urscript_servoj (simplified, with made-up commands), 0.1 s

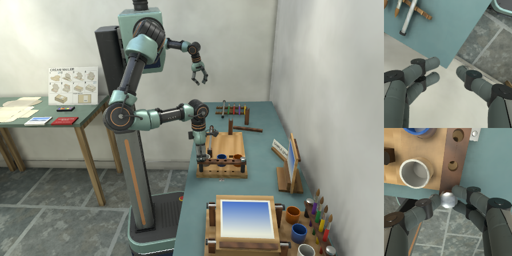R joints -38 33 128 26 -86 113, 226 -318 99, 0 0 -100, -6 -100 0, 13, tips 0 -17 144, 12 13 146, -12 13 146. L joints -22 67 119 54 -75 41, 372 422 193, 15 3 -99, -97 -21 -15, 22, tips 0 20 146, 12 -19 147, -12 -19 146. Torso joints 865. Base. Camera 83 -1252 767, 11 87 -48, 99 -16 -6
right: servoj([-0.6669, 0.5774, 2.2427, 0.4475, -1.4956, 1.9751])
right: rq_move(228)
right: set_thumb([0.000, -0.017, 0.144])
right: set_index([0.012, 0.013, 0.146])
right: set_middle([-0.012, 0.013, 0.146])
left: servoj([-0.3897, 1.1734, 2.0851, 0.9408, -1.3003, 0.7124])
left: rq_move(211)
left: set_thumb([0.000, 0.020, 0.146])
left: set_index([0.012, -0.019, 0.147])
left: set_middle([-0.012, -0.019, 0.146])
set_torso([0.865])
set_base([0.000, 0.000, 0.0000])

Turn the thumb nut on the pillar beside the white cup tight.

right: servoj([-0.6610, 0.5787, 2.2434, 0.4507, -1.5015, 2.1855])
right: rq_move(255)
right: set_thumb([0.000, 0.011, 0.128])
right: set_index([0.012, -0.011, 0.134])
right: set_middle([-0.012, -0.014, 0.131])
left: servoj([-0.3899, 1.1733, 2.0834, 0.9414, -1.2991, 0.7109])
